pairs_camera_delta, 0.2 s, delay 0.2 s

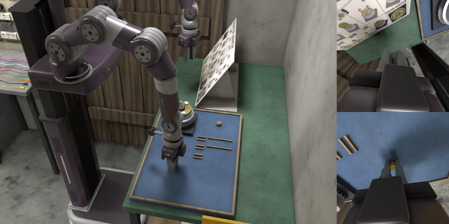R 17 200 1260, 2 77 64, -38 60 -71, 17. L 92 -245 1520, 1 76 65, -74 44 -51, 22. Base. Camera 1849, -2 -76 -65

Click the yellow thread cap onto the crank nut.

R: position x=+3 y=-42 z=-3 grip=-7 | L: position x=+0 y=+0 z=+0 | base forward=+0 left=+0 turn_left=+0.0
